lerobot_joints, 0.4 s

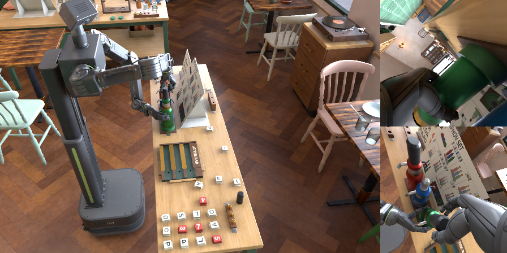R joints 103 7 -115 94 94 -61 55, 443 53 289, -41 -22 -88, 77 43 -47, 43, tips 13 12 104, 20 67 105, 5 67 105, -8 34 55, -18 33 50. L joints 38 34 -110 89 -85 -58 47, 443 50 110, 100 0 0, 0 100 1, 67, tips 13 -2 105, 18 -83 106, 3 -79 105, -11 -80 103, -24 -79 90. Torso joints 864. Base. Camera 410 -1428 1312, 9 74 -66, 99 -12 -1
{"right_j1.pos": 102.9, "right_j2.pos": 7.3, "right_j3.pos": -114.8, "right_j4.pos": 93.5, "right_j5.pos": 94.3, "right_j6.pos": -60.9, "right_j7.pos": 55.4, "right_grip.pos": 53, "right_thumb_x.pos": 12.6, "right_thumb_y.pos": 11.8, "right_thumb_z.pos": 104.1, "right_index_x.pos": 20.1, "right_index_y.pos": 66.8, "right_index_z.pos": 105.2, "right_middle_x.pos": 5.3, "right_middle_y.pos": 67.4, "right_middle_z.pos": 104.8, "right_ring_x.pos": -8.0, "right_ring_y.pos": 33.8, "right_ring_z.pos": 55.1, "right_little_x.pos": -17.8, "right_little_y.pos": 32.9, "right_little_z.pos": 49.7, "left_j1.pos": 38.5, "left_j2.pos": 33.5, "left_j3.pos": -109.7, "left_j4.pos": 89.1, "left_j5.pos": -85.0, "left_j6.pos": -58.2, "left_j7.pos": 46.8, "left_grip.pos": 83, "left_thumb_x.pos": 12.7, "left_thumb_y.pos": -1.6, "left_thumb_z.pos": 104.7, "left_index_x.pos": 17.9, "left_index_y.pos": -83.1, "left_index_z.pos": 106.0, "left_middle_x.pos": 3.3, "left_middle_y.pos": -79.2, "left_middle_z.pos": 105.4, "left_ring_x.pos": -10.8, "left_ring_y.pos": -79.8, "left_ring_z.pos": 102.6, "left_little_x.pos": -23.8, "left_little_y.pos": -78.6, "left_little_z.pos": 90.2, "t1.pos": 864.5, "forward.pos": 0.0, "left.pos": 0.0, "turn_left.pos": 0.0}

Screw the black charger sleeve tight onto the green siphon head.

{"right_j1.pos": 102.9, "right_j2.pos": 7.7, "right_j3.pos": -114.8, "right_j4.pos": 94.0, "right_j5.pos": 94.3, "right_j6.pos": -60.9, "right_j7.pos": 54.6, "right_grip.pos": 45, "right_thumb_x.pos": 12.6, "right_thumb_y.pos": 15.8, "right_thumb_z.pos": 104.1, "right_index_x.pos": 20.1, "right_index_y.pos": 62.8, "right_index_z.pos": 105.2, "right_middle_x.pos": 5.3, "right_middle_y.pos": 63.9, "right_middle_z.pos": 104.8, "right_ring_x.pos": -8.1, "right_ring_y.pos": 33.1, "right_ring_z.pos": 54.6, "right_little_x.pos": -17.4, "right_little_y.pos": 33.1, "right_little_z.pos": 49.1, "left_j1.pos": 38.5, "left_j2.pos": 33.4, "left_j3.pos": -109.7, "left_j4.pos": 89.0, "left_j5.pos": -85.1, "left_j6.pos": -58.3, "left_j7.pos": 47.2, "left_grip.pos": 64, "left_thumb_x.pos": 13.7, "left_thumb_y.pos": -32.6, "left_thumb_z.pos": 101.2, "left_index_x.pos": 16.9, "left_index_y.pos": -75.6, "left_index_z.pos": 107.5, "left_middle_x.pos": 4.3, "left_middle_y.pos": -69.2, "left_middle_z.pos": 105.4, "left_ring_x.pos": -10.8, "left_ring_y.pos": -74.8, "left_ring_z.pos": 102.6, "left_little_x.pos": -23.8, "left_little_y.pos": -76.6, "left_little_z.pos": 91.2, "t1.pos": 864.5, "forward.pos": 0.0, "left.pos": -0.1, "turn_left.pos": 0.0}
